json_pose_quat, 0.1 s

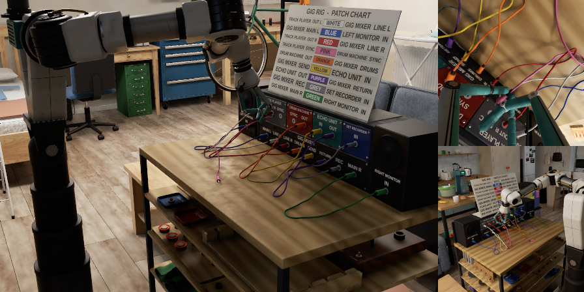R 670 -71 109, 30 -2 -95, -21 97 -9, 28, tips 0 -12 176, -38 -22 123, -4 4 172. Base. Camera -212 -1421 569, 45 84 -31, 88 -48 -2
{"arm": {"position": [0.670, -0.071, 0.109], "rotation": [0.150, -0.110, 0.982, -0.027], "gripper": 0.028, "thumb": [0.000, -0.012, 0.176], "index": [-0.038, -0.022, 0.123], "middle": [-0.004, 0.004, 0.172]}, "base": [0.000, 0.000, 0.000]}

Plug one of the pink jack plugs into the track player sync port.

{"arm": {"position": [0.696, -0.056, 0.112], "rotation": [0.148, -0.117, 0.982, -0.021], "gripper": 0.013, "thumb": [0.000, -0.009, 0.175], "index": [-0.037, -0.021, 0.123], "middle": [-0.002, 0.001, 0.170]}}
